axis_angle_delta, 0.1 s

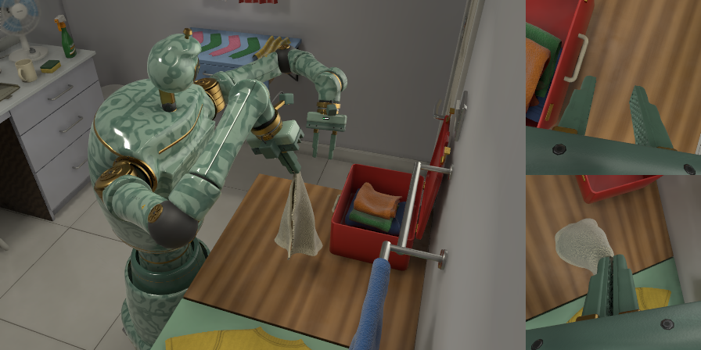R 505 -125 380, 38 22 -90, 93 -11 36, 3. L 504 179 210, 4 -50 -87, -100 -8 0, 36. Base. Camera 752 -948 1026, -29 74 -61, 94 34 -4

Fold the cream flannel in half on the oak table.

right position: 0.0 0.0 0.0; rotation: -0.16 -0.91 0.38 0.1; gripper: 0.1
left position: 0.0 0.0 0.0; rotation: -0.31 0.67 0.67 0.2
base: 0.0 0.0 0.0
